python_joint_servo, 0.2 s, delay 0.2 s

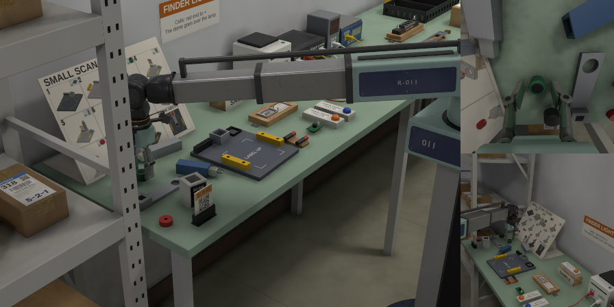R joints 57 84 191 185 0 -84 124, 509 -695 28, 1 0 -100, 0 100 0, 48. Torso joints 654. Base. Camera 1519 478 926, -66 -57 -49, -64 76 -1
arm.servo_j([0.988, 1.465, 0.191, 0.185, 0.005, -1.460, 2.156])
arm.gripper.move(0.048)
torso.move(0.654)
base.move(0.000, 0.000, 0.000)

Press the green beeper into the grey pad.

arm.servo_j([0.988, 1.462, 0.191, 0.185, 0.005, -1.457, 2.161])
arm.gripper.move(0.008)
